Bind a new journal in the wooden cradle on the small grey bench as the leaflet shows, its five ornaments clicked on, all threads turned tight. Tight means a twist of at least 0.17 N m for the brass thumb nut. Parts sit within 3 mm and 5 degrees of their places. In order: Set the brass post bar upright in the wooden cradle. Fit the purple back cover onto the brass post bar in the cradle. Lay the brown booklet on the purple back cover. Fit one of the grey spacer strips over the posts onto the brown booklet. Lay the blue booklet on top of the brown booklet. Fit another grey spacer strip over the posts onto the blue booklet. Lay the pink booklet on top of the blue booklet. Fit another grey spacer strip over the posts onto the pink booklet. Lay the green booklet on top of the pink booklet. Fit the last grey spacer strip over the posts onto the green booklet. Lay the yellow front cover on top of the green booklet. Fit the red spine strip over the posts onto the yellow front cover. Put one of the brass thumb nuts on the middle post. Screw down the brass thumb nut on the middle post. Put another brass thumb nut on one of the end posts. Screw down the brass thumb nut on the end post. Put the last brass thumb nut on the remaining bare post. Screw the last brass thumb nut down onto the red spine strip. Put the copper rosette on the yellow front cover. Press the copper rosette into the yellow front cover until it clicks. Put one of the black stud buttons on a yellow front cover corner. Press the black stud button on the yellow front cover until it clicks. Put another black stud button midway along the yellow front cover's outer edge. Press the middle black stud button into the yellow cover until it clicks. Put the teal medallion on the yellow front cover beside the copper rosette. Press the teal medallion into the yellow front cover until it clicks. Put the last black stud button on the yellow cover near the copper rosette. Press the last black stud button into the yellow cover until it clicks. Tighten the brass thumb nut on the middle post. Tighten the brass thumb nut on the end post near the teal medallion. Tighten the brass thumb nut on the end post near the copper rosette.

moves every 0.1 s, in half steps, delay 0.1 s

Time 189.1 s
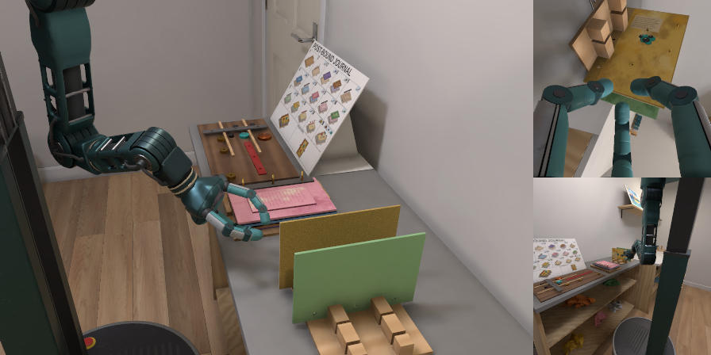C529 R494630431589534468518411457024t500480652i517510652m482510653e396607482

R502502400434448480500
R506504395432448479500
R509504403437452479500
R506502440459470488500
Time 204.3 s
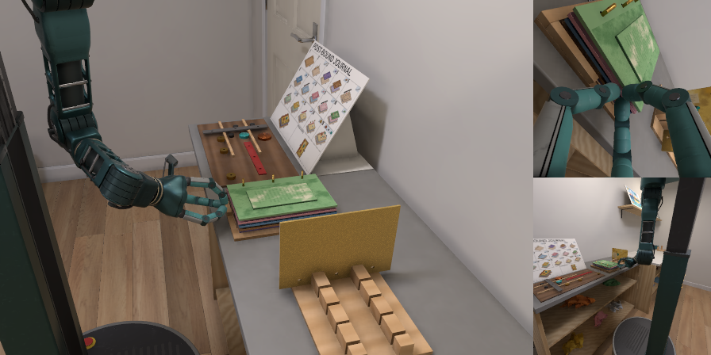C529 R473642473589538527543454422009t500486650i510506650m489507650e390603496

hold
hold
R501476503504500502500t500494501i506503501m494503501
R506450505506502505500t500488500i510506500m489506500
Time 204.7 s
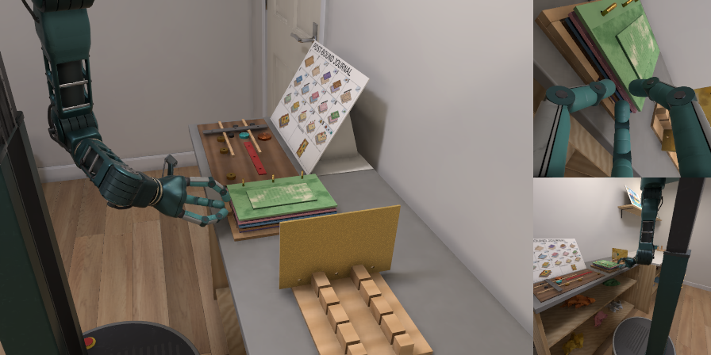C529 R473641473589538527543454422019t500482652i516509652m485509652e391603497

R526428520511504514500t500489500i510506500
R544416536514504521500
R556414553517504524500
R557422569515506528500
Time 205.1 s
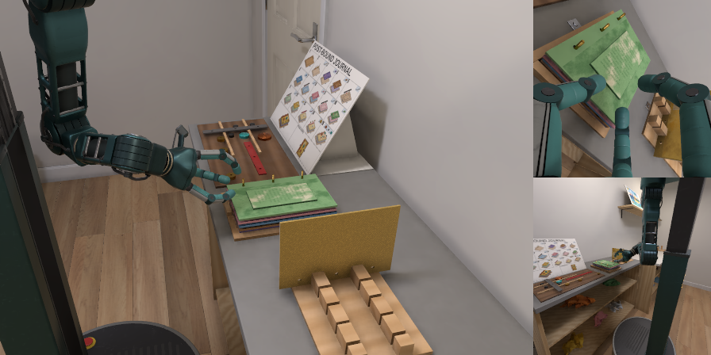C529 R479626479585545528545466418042t500470652i526515652m475515652e388604491

R549446588513506531500
R538470605510504534500
R522500615505504534500
R510518622501504534500
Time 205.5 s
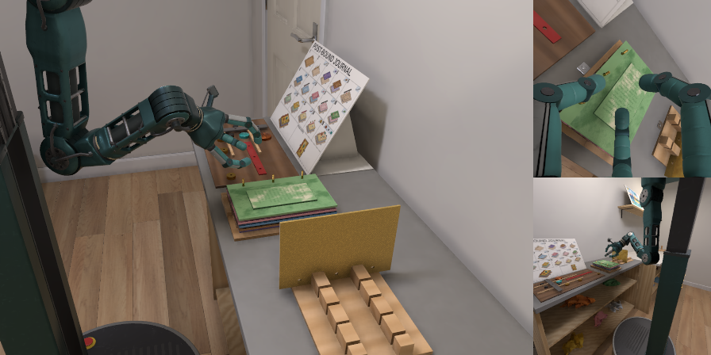C529 R488617498573562529548483414044t500470652i526515652m474515652e395608475

R499534621497504532500
R493542620493504532500
R488542620493506532500
R485538621493506532500
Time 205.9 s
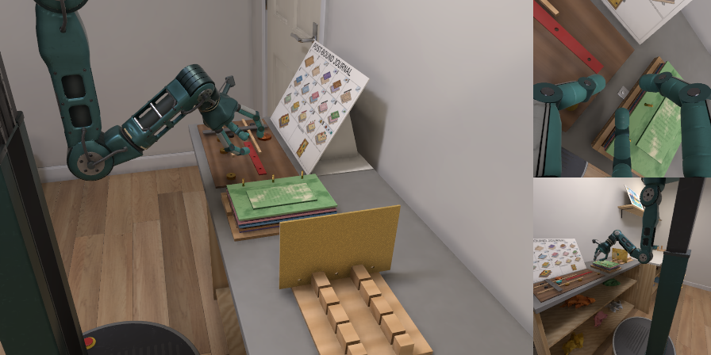C529 R487624523558578524548491413044t500470652i526515652m474515652e407609471

R485532621493508532500
R484526622493510532500
R484518624494510533500
R484512624494512533500
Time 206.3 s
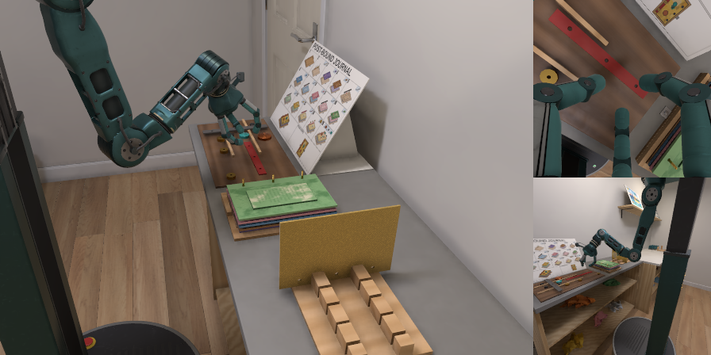C529 R483630548540590516544497410044t500470652i526515652m474515652e422607482

R484508624494514533500
R481508625493514532500
R477512623492516529500
R476516621492516529500
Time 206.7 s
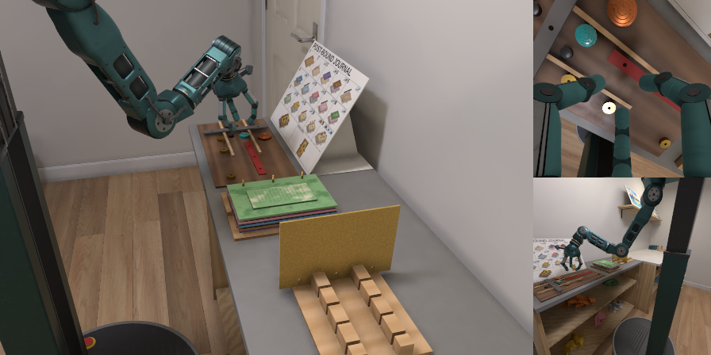C529 R478632574519598508535501406044t500470652i526515652m474515652e434600502

R476520613492516525500
R477522605493514523500
R483520572494510515500
R495510531
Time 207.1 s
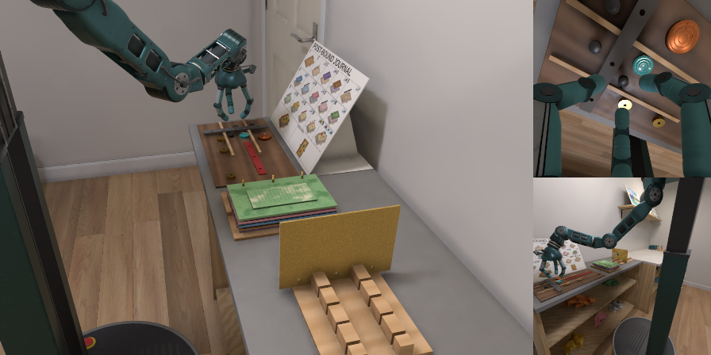C529 R472636597502600500525500403044t500470652i526515652m474515652e440585522

hold
hold
R502502496
hold
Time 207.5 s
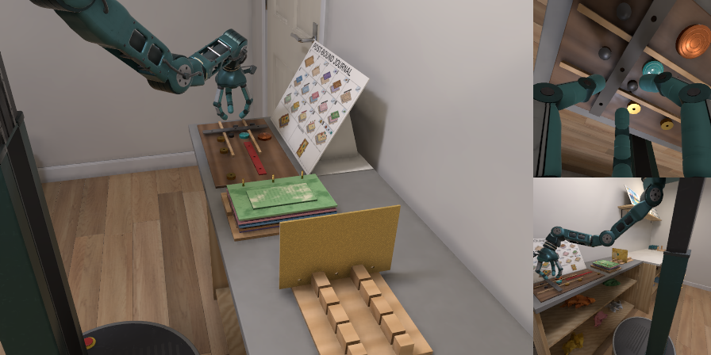C529 R472636599501600500524500403044t500470652i526515652m474515652e441582526

hold
R502502501
hold
hold
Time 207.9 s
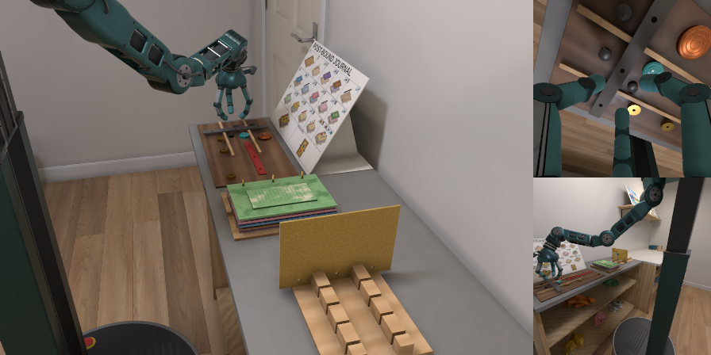C529 R472637599501600500524500403044t500470652i526515652m474515652e441582525

R501500498
hold
R503504499t500503500i498499500m502499500
R509514500499500502500t500505500i496498500m504498500
R518526500
